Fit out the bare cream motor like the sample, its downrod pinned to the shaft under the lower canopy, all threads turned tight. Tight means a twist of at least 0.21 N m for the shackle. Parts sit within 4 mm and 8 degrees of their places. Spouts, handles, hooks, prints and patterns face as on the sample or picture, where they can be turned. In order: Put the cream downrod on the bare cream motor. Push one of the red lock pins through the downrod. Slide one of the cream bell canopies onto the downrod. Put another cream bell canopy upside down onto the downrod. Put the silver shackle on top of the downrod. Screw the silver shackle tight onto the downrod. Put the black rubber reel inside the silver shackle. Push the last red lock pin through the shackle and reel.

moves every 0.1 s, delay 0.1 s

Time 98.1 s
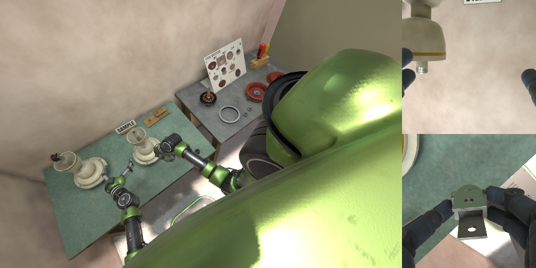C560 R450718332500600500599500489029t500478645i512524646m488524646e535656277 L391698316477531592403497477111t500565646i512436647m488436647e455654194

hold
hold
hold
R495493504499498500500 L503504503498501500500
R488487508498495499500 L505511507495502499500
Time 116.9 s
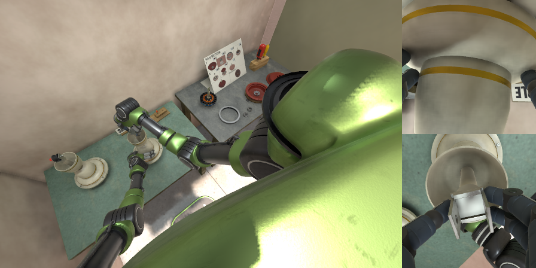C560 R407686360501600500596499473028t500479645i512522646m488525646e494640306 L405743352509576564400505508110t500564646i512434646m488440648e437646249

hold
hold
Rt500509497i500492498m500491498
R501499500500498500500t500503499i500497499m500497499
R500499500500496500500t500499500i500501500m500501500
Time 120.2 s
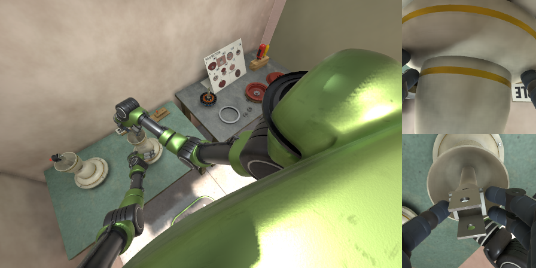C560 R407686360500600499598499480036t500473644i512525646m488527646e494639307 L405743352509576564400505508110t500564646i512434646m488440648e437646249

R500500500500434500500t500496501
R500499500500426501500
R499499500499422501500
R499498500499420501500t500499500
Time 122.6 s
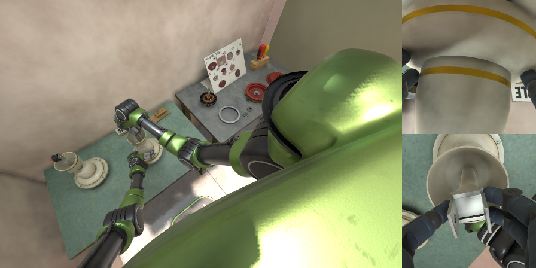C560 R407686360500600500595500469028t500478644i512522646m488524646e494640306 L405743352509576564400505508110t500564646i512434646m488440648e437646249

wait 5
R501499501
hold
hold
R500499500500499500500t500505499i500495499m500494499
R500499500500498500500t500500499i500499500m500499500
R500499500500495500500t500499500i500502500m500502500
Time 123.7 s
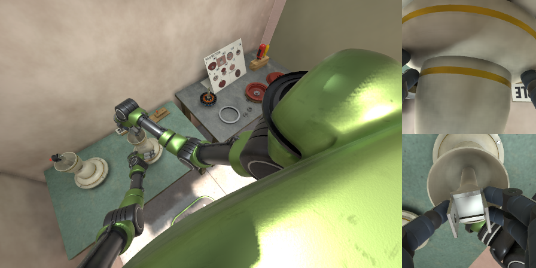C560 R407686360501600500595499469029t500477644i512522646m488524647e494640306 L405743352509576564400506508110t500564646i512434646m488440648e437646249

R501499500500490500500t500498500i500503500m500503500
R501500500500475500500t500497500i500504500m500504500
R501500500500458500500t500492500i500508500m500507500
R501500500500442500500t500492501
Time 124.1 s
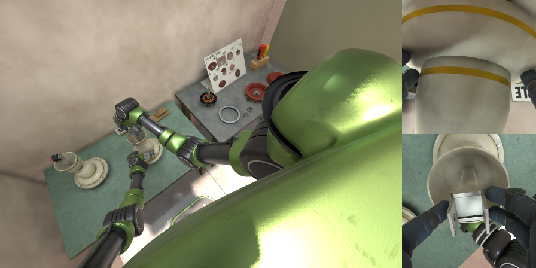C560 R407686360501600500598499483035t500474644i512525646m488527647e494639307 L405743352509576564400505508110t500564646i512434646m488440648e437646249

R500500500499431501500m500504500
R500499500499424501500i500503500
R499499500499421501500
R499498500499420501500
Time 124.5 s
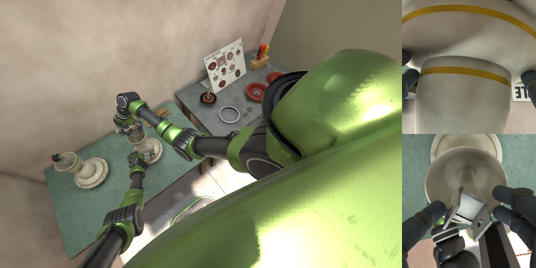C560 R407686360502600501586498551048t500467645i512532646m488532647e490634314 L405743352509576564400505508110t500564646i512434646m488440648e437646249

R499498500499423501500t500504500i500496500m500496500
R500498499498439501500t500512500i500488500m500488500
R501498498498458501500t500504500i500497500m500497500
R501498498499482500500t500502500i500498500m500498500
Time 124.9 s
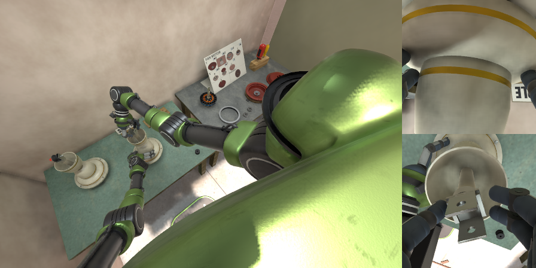C560 R407686360500600501523499597034t500474645i512525647m488526647e478617324 L405743352509576564400506508110t500564646i512434646m488440648e437647249

R501499499499502500500t500501500i500498500m500499500
R501500500500527500500t500507499i500494499m500494499
R501501500500550500500t500512497i500491498m500490498
R502500500500566500500t500514495i500490497m500488496
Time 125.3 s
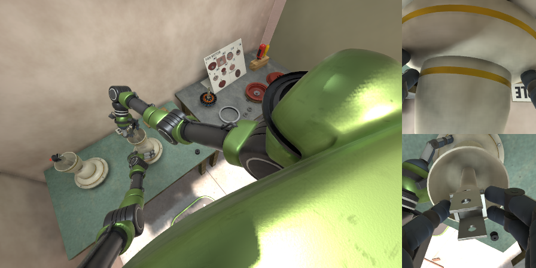C560 R407686360500600501531499595031t500476645i512523646m488525647e478617324 L405743352509576564400506508110t500564646i512434646m488440648e437647249

R502499499500575500500
R501499498500578501500t500513496i500490498m500488497
R500499498500580501500
R500499498500580502500i500490497
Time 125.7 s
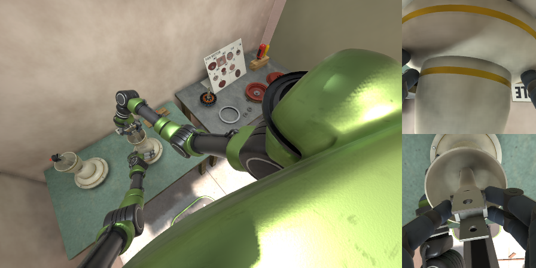C560 R407686361502600500593498538029t500477644i512523646m488524647e490634313 L405743352509576564400505508110t500564646i512434646m488440648e437647249

R500499498500576502500t500509498i500492498m500490498
R499499498500555502500t500503499i500497499m500497499
Rt500499500i500501500m500501500
R499499499500510501500t500498500i500503500m500503500
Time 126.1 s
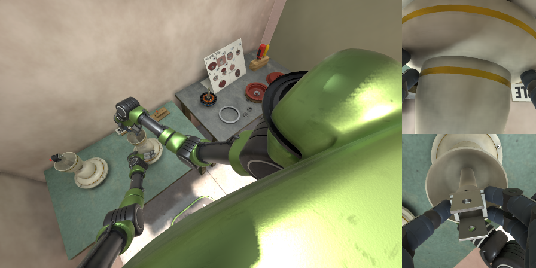C560 R407686360501600499596499473031t500476645i512523646m488525647e494639307 L405743352509576564400505508110t500564646i512434646m488440648e437646249

R500499500500496501500t500498500i500504500m500503500
R501500500500480500500t500497500i500505500m500504500
R501500500500464500500t500493500i500507500m500506500
R501500500500446500500i500506500
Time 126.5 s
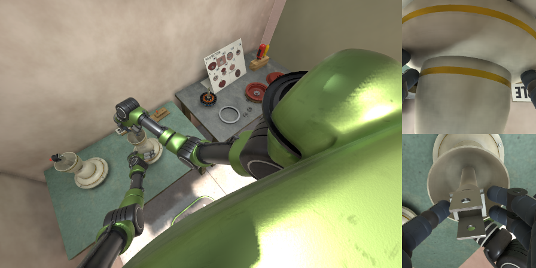C560 R407686360501600499599499486040t500472645i512528646m488530647e493639308 L405743352509576564400505508110t500564646i512434646m488440648e437646249

R500499500500433500500t500495500
R500499500500426501500
R499499500499422501500
R499499500499421501500
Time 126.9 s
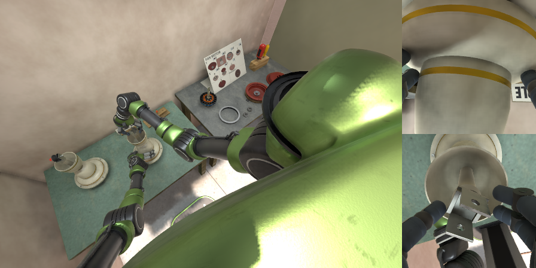C560 R407686360502600501583498555048t500467645i512532646m488533647e488632315 L405743352509576564400506508110t500564646i512434646m488440648e437646249

R499498500499423501500t500504501i500496500m500495500
R500498499498439501500t500511501i500488500m500488500
R500497498498458501500t500503500i500499500m500499500
R501498498498481501500t500505499i500496499m500495499
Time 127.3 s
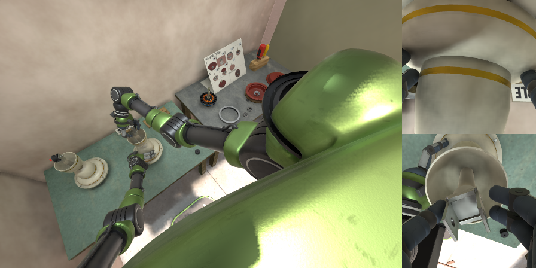C560 R407686361501600501533499594036t500473646i512526647m488526647e480621322 L405743352509576564400506508110t500564646i512434646m488440648e437647249

R501498499499501500500t500510497i500492498m500491498
R502500500500524500500t500516495i500486497m500486496
R501500501501545500500
R501500500501562500500m500488497
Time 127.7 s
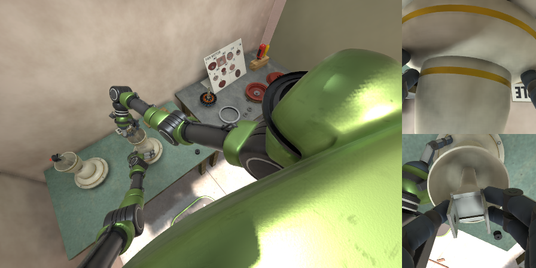C560 R407686360501600500534499594028t500478644i512522646m488523646e478618323 L405743352509576564400506508110t500564646i512434646m488440648e437647249

R501500499500572500500
R501500498499577501500
R501500498500578501500
R501500498500579501500
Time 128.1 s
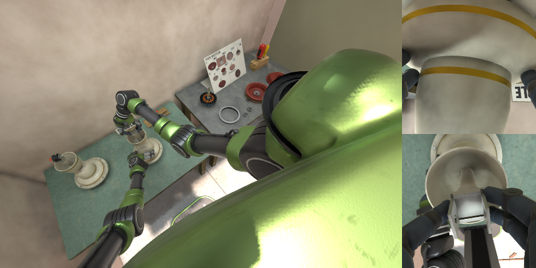C560 R407686361502600500588498547027t500478644i512522646m488523646e488631316 L405743352509576564400505508110t500564646i512434646m488440648e437647249

R500499499500576502500
R499499499501556502500
R498499500501534502500
hold
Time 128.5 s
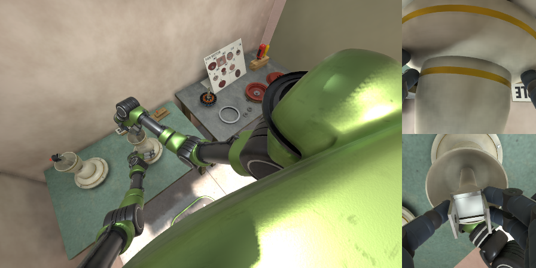C560 R407686360501600499597499476027t500478644i512522646m488523646e493639307 L405743352509576564400505508110t500564646i512434646m488440648e437646249

hold
hold
hold
R501499499500499500500t500508498i500493499m500491498
R501499499500497500500t500503499i500498499m500497499
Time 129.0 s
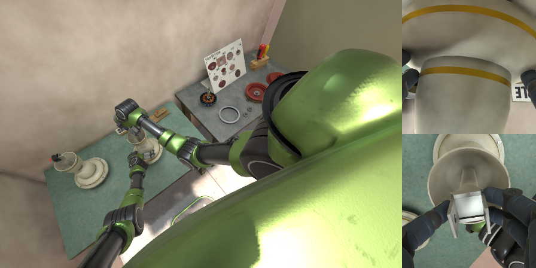C560 R406686360500600500595499468028t500478644i512522646m488523646e494639306 L405743352509576564400506508110t500564646i512434646m488440648e437646249

R501499499500495500500t500499500i500501500m500501500
R501500500500491500500t500498500i500502500m500502500
R501500500500477500500t500497500i500503500m500503500
R501500500500461500500t500496500i500504500m500504500
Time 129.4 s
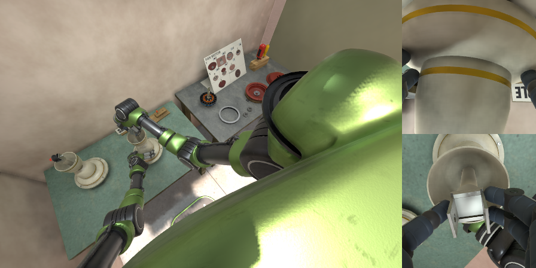C560 R407686360501600500597499477033t500475645i512524646m488525647e494639307 L405743352509576564400506508110t500564646i512434646m488440648e437646249

R501500500500444500500t500493500i500508500m500507500
R500500500499432501500t500494501
R500500500499425501500t500495501
R499499500499421501500
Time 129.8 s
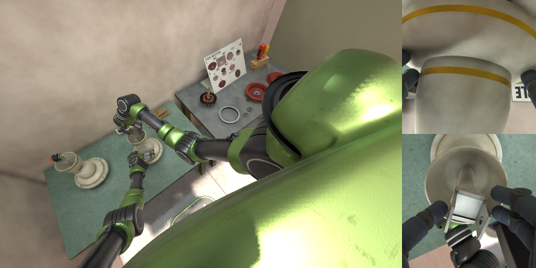C560 R407686360502600500592498539046t500468645i512531646m488532647e490634313 L405743352509576564400505508110t500564646i512434646m488440648e437646249

R499498500499420501500
R499498499499423501500t500504500i500496501m500496500
R500498498498439501500t500512500i500489501m500488500
R500498498498458501500t500502500i500499500m500499500
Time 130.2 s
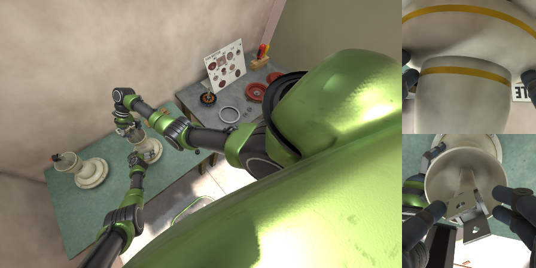C560 R407686360501600501536498593040t500471646i512528647m488528647e480621322 L405743352509576564400506508110t500564646i512434646m488440648e437647249

R501498498499481500500t500506499i500495499m500495499
R501499499500501500500t500512496i500491497m500491497
R501499500500526500500t500516495i500487497m500486497
R501500500500548500500
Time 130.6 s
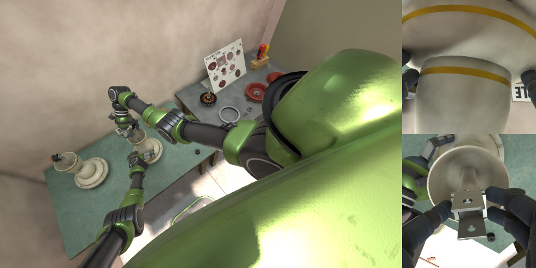C560 R407686360500600501527499596029t500477644i512523646m488524646e478618323 L405743352509576564400506508110t500564646i512434646m488440648e437647249

R502500500500564500500
R502500499500573501500
R502499499500577501500
R501499498500579501500
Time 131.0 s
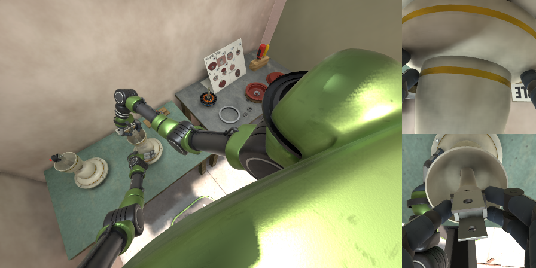C560 R407686360502600501576498565029t500477644i512523646m488524646e485628318 L405743352509576564400505508110t500564646i512434646m488440648e437647249

R500499498500580501500
R499499498500576502500t500509498i500493499m500492498
R498499499500556502500t500503499i500498499m500497499
R499499499501532502500t500499500i500501500m500501500
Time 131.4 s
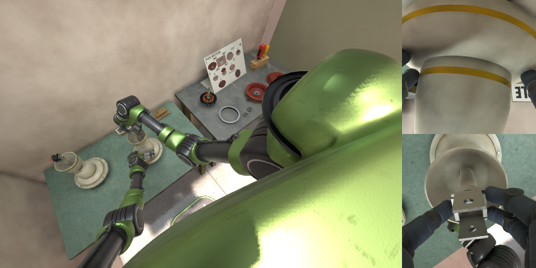C560 R407686360502600499598498481030t500477645i512523646m488524646e493639307 L405743352509576564400506508110t500564646i512434646m488440648e437646249

R499500499501510501500t500498500i500502500m500502500
R500500500501496501500t500497500i500503500m500503500
R501500500500480500500t500496500i500504500m500504500
R501500500500464500500t500493500i500507500m500506500
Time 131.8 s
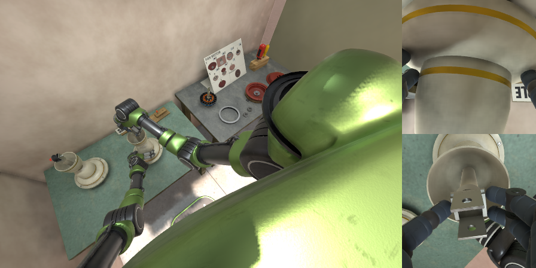C560 R407686360500600500597500474035t500474645i512526646m488527647e494640306 L405743352509576564400506508110t500564646i512434646m488440648e437646249

R501499500500446500500
R500499500499433500500t500495501
R500499500499426500500
R499499500499422501500m500501500
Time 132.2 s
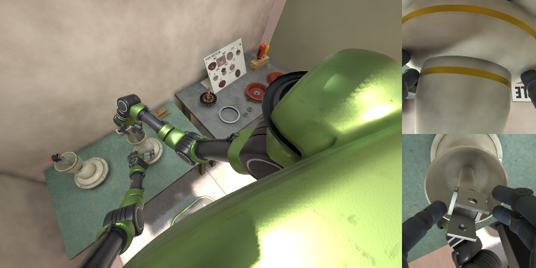C560 R407687360502600500596498528047t500467645i512532646m488532647e492637311 L405743352509576564400505508110t500564646i512434646m488440648e437646249

R499499500499421501500
R499498500498423501500t500504500i500496500m500496500
R500497499498439501500t500512500i500488500m500488500
R500497498498458501500t500504499i500498500m500497500
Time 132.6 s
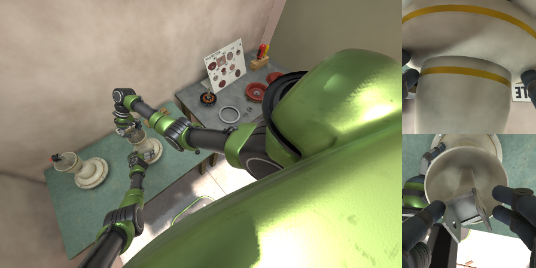C560 R407687361501600502546498589045t500468646i512530646m488530647e483625320 L405743352509576564400506508110t500564646i512434646m488440648e437646249

R501498498499481501500t500502500i500498500m500498500
R501499499500501500500t500505500i500495500m500495500
R501500500500524500500t500507499i500495499m500495499
R501500500500545500500t500503500i500498500m500497500
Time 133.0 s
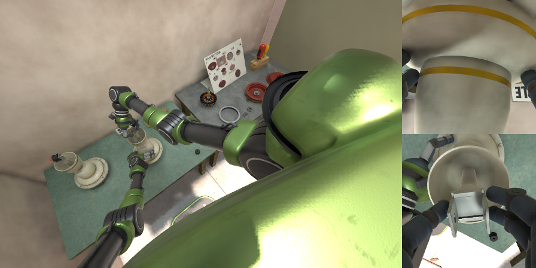C560 R407686360501600501529499596030t500476646i512523646m488524647e478619323 L405743352509576564400505508110t500564646i512434646m488440648e437647249

R501500500500562500500t500502499i500499500m500497499
R502500499500572500500t500507498i500495499m500493498
R501500499500577501500t500513496i500491498m500489497
R501500498500578501500t500514495i500490497m500488496
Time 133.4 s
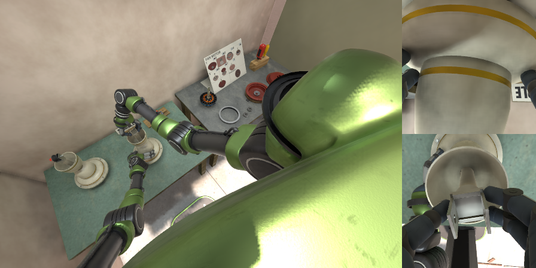C560 R407686360502600501577498564029t500477645i512522646m488523646e485628318 L405743352509576564400505508110t500564646i512434646m488440648e437647249

R500499498500579502500m500488497
R500499498500575502500t500513496i500490497
R499499499500556502500
R499499499501534502500
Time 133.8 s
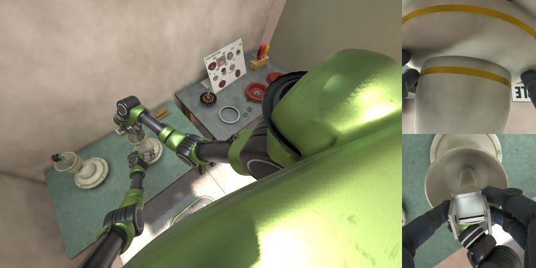C560 R407686360502600499599498488027t500478645i512522646m488523647e493638309 L405743352509576564400505508110t500564646i512434646m488440648e437646249

hold
hold
R500499500
hold
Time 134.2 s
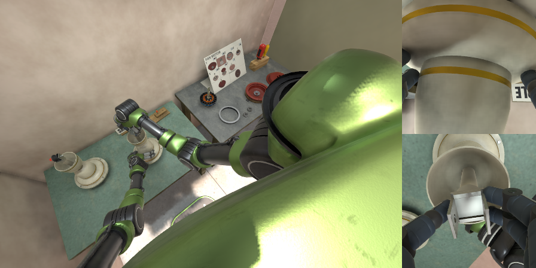C560 R407686360500600500595500468027t500478645i512522646m488523647e494640306 L405743352509576564400506508110t500564646i512434646m488440648e437646249

Rt500510497i500493498m500491498
R500499500500499500500t500503499i500497499m500497499
R501499500500498500500t500499500i500501500m500501500
R501499500500495500500t500498500i500502500m500502500
R501499500500491500500t500497500i500503500m500503500
R501500500500477500500t500496500i500504500m500504500
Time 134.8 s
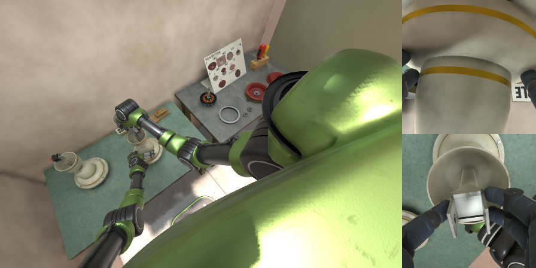C560 R407686360501600500596499471032t500475645i512524646m488525647e494640306 L405743352509576564400506508110t500564646i512434646m488440648e437646249

R501500500499462500500t500492500i500508500m500507500
R501500500499444500500
R500499500499433500500
R500499500499425501500t500498500
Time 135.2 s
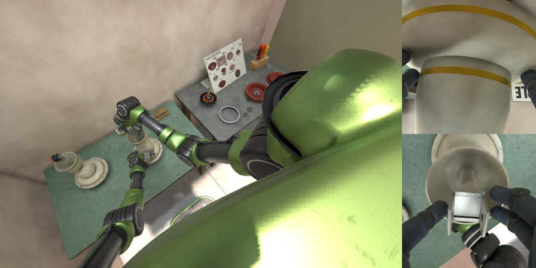C560 R407687360502600500599498510046t500468645i512531646m488531647e492636311 L405743352509576564400505508110t500564646i512434646m488440648e437646249

R499499500499422501500
R499499500499420502500
R499498499499423501500t500504500i500496500m500495500
R500498499498439501500t500511500i500488500m500488500
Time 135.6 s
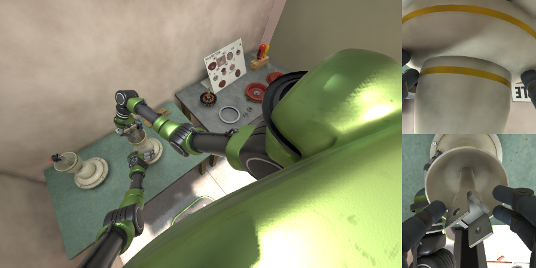C560 R407687360502600501561498579048t500467645i512532646m488532647e482624320 L405743352509576564400506508110t500564646i512434646m488440648e437646249

R500498498498458501500t500511500m500488500
R501498498499481501500t500501500i500499500m500498500
R501499499500500500500t500506498i500497499m500495498
R501499499500519500500t500513495i500492497m500490496
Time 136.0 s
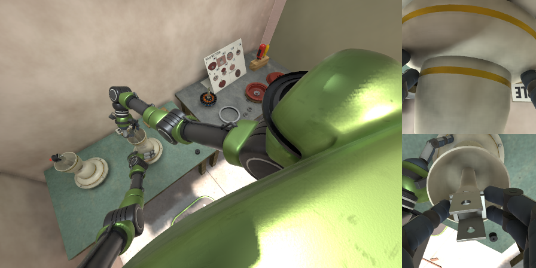C560 R407687360500600500521500598032t500475646i512523647m488524647e477617324 L405743352509576564400506508110t500564646i512434646m488440648e437647249

R501499500500534500500t500518494i500487496m500486495
R501499500500545500500m500486496
R501499500500550500500i500487497m500485496
R501499499500553500500
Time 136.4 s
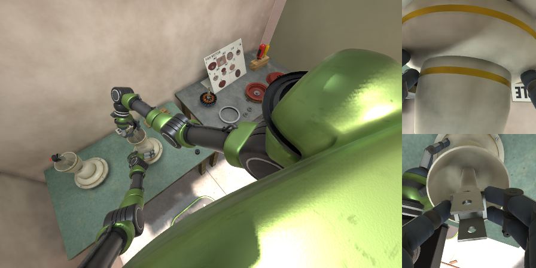C560 R407687360501600501546499589029t500477644i512522646m488523646e481623321 L405743352509576564400506508110t500564646i512434646m488440648e437647249

R501499499500551501500m500484495
R501499499500539501500i500488496
hold
R500499499
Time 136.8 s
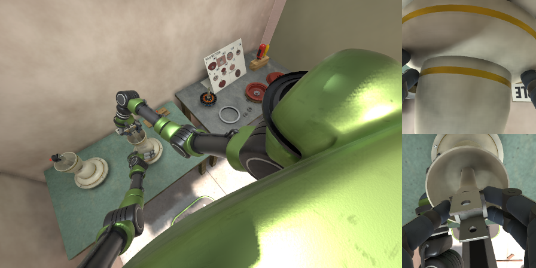C560 R407687360501600500586499551029t500477644i512521646m488524647e489633315 L405743352509576564400505508110t500564646i512434646m488440648e437646249

hold
Ri500490497
hold
R501499500500500500500i500491497m500485495
R501499500500492500500t500514496i500492498m500486496
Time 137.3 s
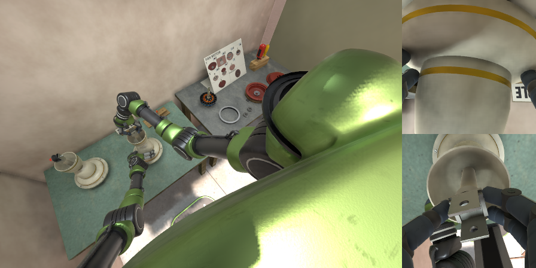C560 R407687360501600500588499548029t500477644i512521646m488525647e489633314 L405743352509576564400506508110t500564646i512434646m488440648e437646249

R501499500500482500500t500513496m500485496
R501499500499473500500i500493498
R501499500499470500500t500512496m500486496
R500499500499477501500m500488496
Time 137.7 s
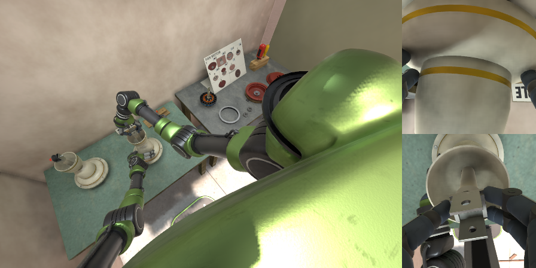C560 R407687360501600501580499560029t500477644i512522646m488523647e488631316 L405743352509576564400505508110t500564646i512434646m488440648e437646249

Rt500511497i500491497
Rm500489497
R501499499500498500500
hold
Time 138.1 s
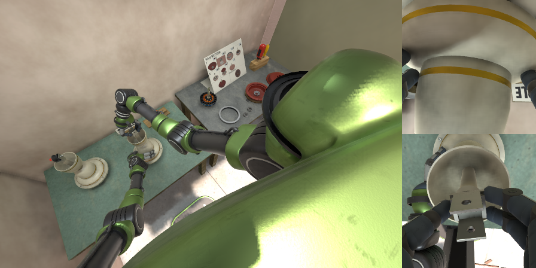C560 R407687360500600500567500574029t500476645i512522646m488523646e485628318 L405743352509576564400506508110t500564646i512434646m488440648e437647249

hold
Rt500509498i500494498m500492498 L501499499
Rt500503499i500498499m500497499 L501497497t500499501i500504502m500498500
Rt500499500i500501500m500501500 L500493492t500504500i500499501m500493499
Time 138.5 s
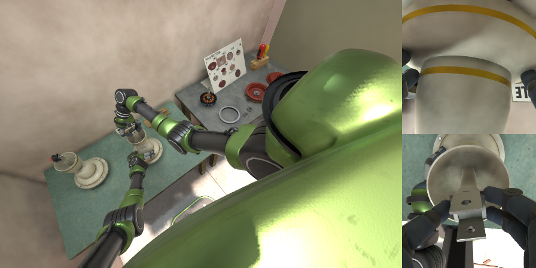C560 R407686360501600500566500575030t500476645i512522646m488523647e485628318 L405742352509577564400506508110t500564646i512435647m488440648e437647248

R501498500t500498500i500502500m500502500 L499488484t500507499i500495500m500490499
R501496499t500497500i500503500m500503500 L498483474t500507499
R501491498t500496500i500504500m500504500 L497478466t500498499i500503499m500503499
R501482498t500493500i500507500m500507500 L494475462t500489500i500511500m500511500
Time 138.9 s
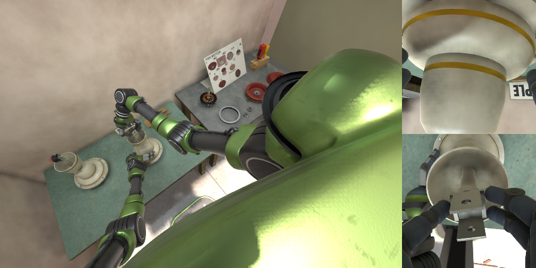C560 R407686360500600500566500575035t500473645i512525646m488526647e486628317 L405739347509577563400506508122t500570646i512431647m488431647e439649241

R502473498t500496500i500505500m500504500 L488472464499499500500i500511500m500511500
R504464499m500503500 L473467473496498501500t500489500i500511500m500511500
R510462499499500500500 L459463485492497501500t500489500i500511500m500511500
R526473497498500500500 L446458495489497502500t500489500i500511500m500511500
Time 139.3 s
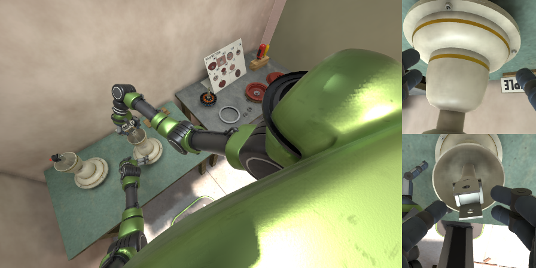C560 R407678360500600500566500575045t500468645i512530646m488531647e485628318 L400731337508578562400505506095t500557646i512445647m488445647e442653227

R545489495496501499500 L441454501487497502500t500489500i500511500m500511500
R560509493 L440450503487498503500t500489500i500512500m500511500
R567524494496502499500 L443446502487498504500t500489500i500512500m500511500
R567537495498503500500 L446443500487499504500t500489500i500512500m500512500
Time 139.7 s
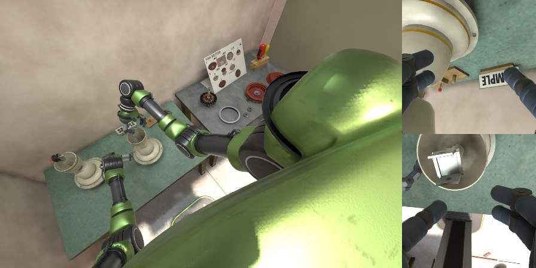C560 R420675358501600497567502574045t500468645i512530646m488531647e493634316 L382718337504585552400504503068t500543646i512458647m488458647e438652231

R564545498499504500500 L448440498487499504500t500488500i500512500m500512500
R561550501500505500500 L449438497487500504500t500488500i500512500m500512500
R558553504500505499500 L450437497487500504500t500487500i500512500m500513500
R557555504501506499500 L451436495487500503500t500496499i500503499m500503499
